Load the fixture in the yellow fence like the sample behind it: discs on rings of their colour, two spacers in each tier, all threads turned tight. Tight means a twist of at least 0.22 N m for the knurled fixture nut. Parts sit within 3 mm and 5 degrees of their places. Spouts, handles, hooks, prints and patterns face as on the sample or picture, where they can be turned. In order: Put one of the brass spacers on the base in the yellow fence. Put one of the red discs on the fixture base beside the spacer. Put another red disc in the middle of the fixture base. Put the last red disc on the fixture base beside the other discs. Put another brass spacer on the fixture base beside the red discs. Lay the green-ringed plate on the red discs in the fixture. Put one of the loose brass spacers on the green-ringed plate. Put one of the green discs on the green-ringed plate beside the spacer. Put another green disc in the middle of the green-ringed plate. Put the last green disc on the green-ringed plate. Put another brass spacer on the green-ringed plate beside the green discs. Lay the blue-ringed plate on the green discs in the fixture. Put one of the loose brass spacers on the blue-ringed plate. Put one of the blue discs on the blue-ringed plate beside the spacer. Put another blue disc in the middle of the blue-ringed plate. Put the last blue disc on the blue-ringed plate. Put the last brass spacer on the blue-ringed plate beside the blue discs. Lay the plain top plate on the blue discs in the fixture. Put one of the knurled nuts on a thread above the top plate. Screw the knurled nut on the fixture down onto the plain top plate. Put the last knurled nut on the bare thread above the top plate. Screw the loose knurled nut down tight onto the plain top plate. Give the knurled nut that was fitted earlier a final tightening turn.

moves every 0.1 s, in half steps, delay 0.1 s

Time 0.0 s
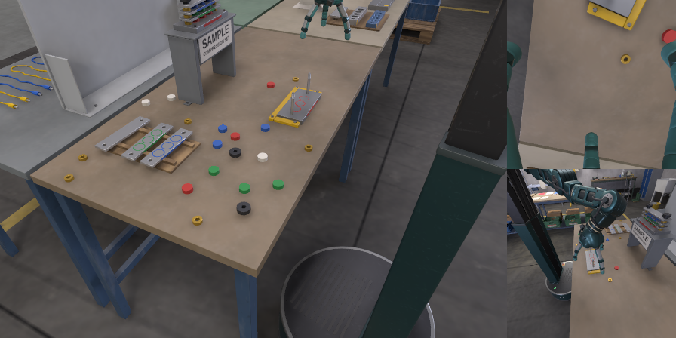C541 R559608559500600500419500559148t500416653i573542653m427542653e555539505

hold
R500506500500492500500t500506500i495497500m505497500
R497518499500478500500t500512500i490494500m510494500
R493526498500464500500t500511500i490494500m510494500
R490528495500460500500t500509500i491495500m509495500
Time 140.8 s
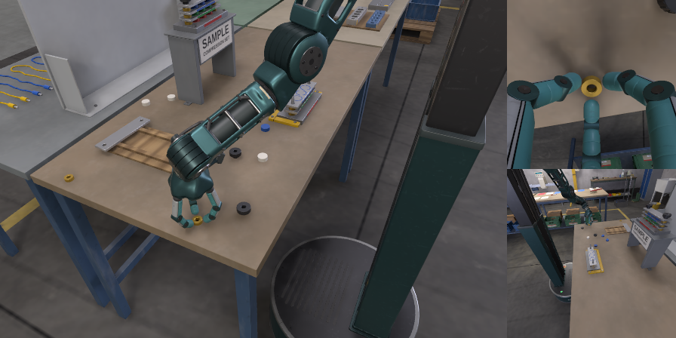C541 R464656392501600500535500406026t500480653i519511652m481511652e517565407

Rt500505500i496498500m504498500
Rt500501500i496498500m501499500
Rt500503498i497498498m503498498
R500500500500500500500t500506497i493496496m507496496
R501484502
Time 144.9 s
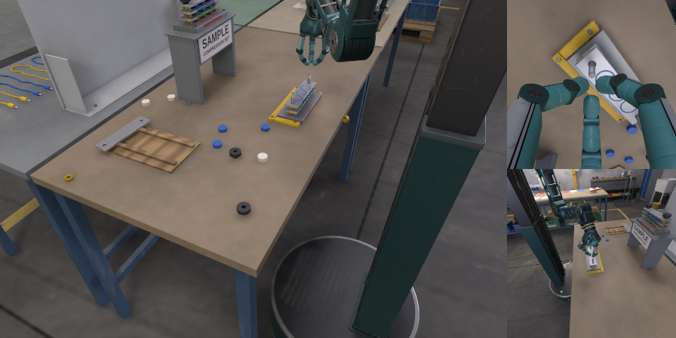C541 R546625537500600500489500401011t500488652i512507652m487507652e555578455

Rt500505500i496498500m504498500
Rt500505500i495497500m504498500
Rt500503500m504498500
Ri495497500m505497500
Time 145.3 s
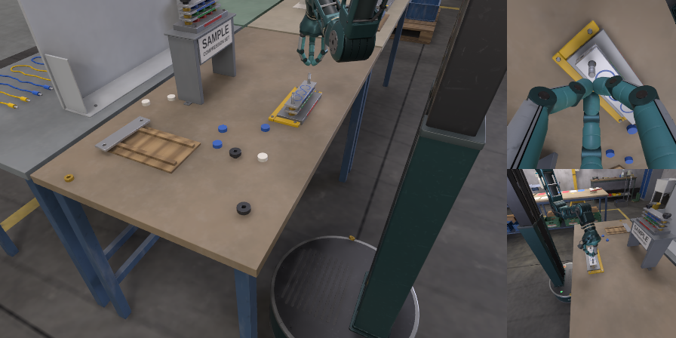C541 R546625537500600500489500401002t500493653i509505653m491505653e555578455

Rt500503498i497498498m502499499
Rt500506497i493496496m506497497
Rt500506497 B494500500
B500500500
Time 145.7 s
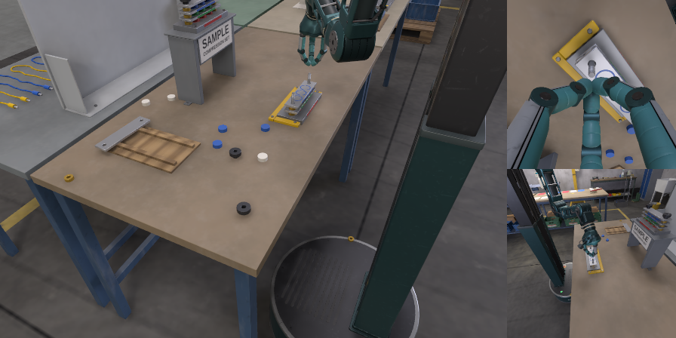C541 R546625537500600500489500401000t500493653i507504653m492505653e555578455

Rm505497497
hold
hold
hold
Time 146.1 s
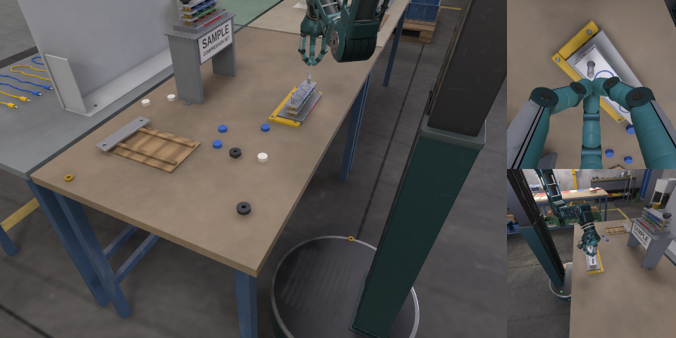C541 R546625537500600500489500401000t500494653i507504653m493504653e555578455

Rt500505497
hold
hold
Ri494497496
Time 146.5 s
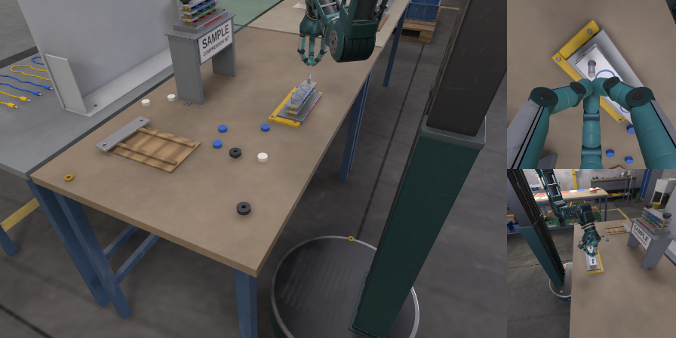C541 R546625537500600500489500401000t500493653i507504653m493504653e555578455

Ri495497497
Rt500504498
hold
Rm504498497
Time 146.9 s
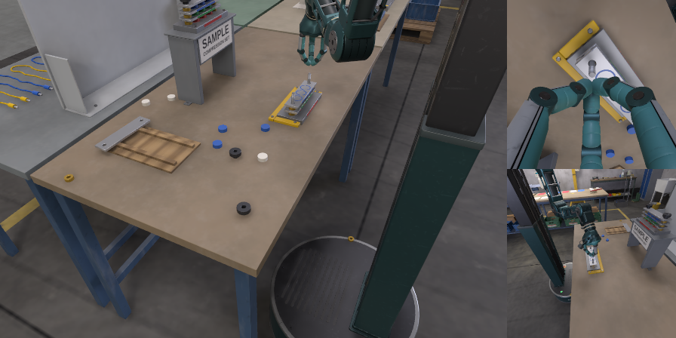C541 R546625537501600500489500401000t500493653i507504653m493504653e555578455

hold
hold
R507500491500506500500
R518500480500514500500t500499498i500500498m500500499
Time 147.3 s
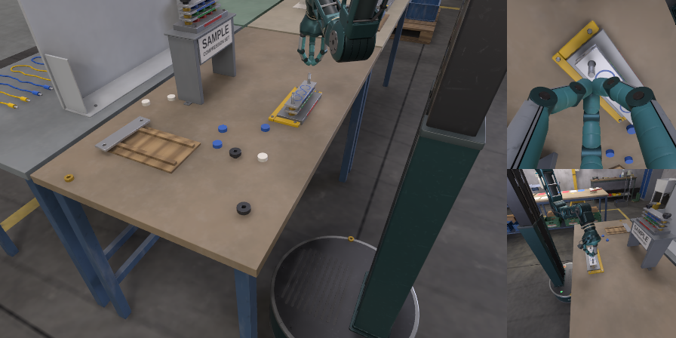C541 R546625537500600500489500401000t500493653i507504653m492504652e555578455

R532500467500524500500t500489499i508505499m492504500
R543500456500532500500t500484499i515509500m487508500
R547500448500536500500t500483501m487507501
R549500448500538500500
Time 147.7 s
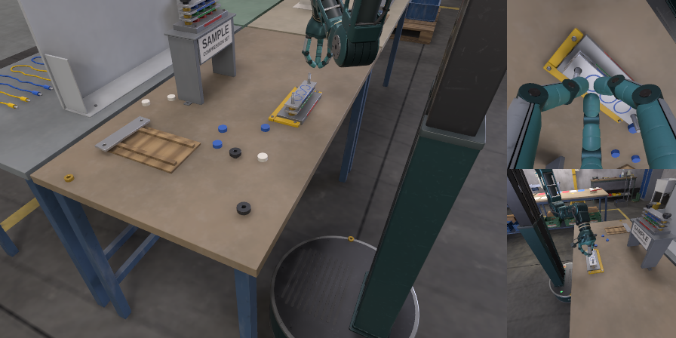C541 R552625531500600500474500403014t500484652i513508652m487508652e556579449

R549500448500538500500t500496500
R550500450500538500500
R549500448499538498500
R551500447499538498500i499500500
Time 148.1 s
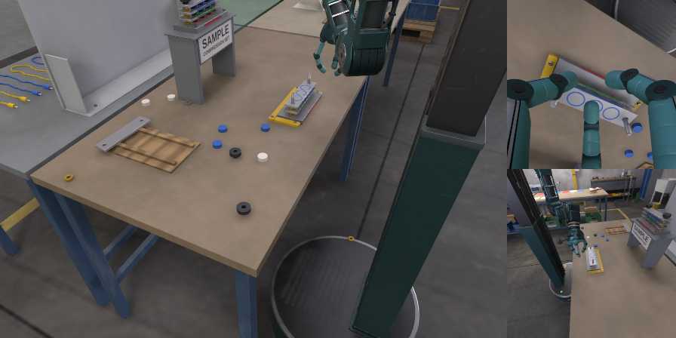C541 R562625520500600501449501414034t500475652i522513653m479512653e558580440

R549500448500538500500t500501501
R549504448498538501500
R549510448497536499500
R550516450499536498500
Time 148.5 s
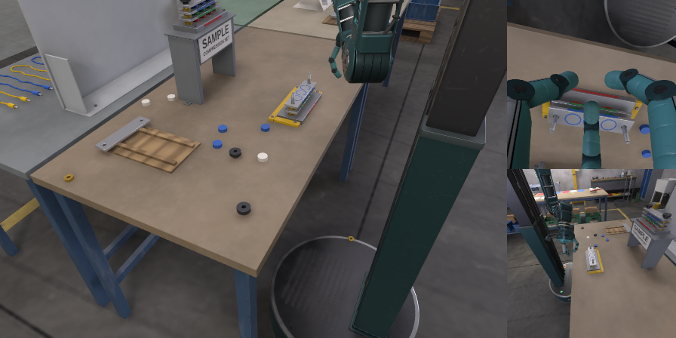C541 R572625509500600501428500431033t500475653i522513653m478512653e558580432

R550522450499538498500
R550528450500538500500
R551534447500538500500
R549540448499538498500
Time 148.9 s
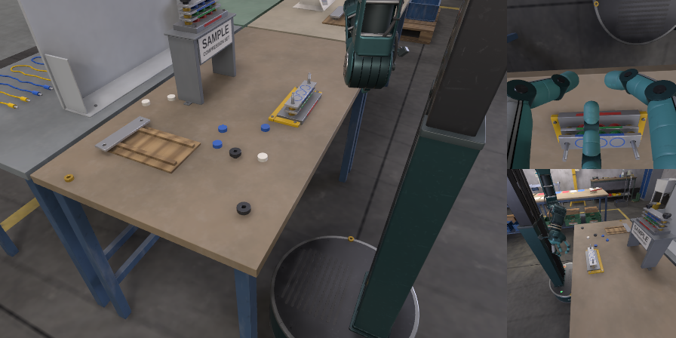C541 R583630499500600500412500453033t500476653i522512653m478512653e557580426

R547546448499536498500
R545546454500532500500
R535538463500526500500
R525528476499518498500
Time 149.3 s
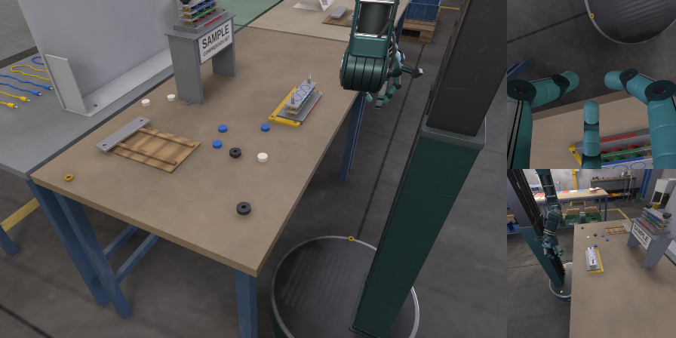C541 R593639488500600501403500476033t500476653i522512653m478512653e554579422

R512516487499510498500
hold
hold
hold
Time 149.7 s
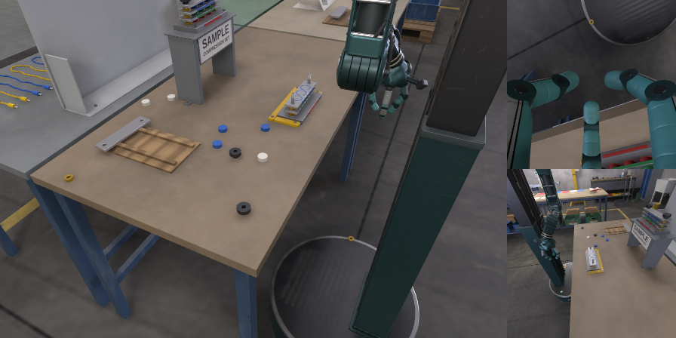C541 R596643485500600500401500485033t500476653i522512653m478512653e553579421

hold
B499500500
B490500500
B475500500
B460500500
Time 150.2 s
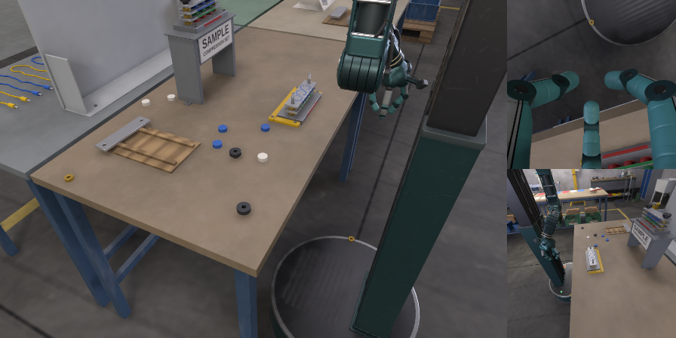C541 R596642485500600500401500485033t500476653i522512653m478512653e554579421

B451500500
B451500500
B460500500
B477500500
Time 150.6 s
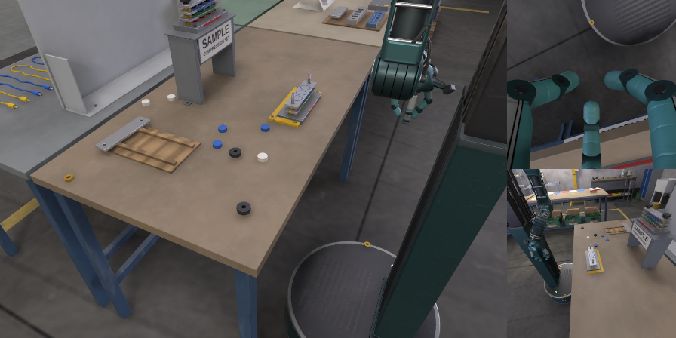C541 R613642476500600500401500485033t500476653i522512653m478512653e570579413

hold
hold
hold
hold
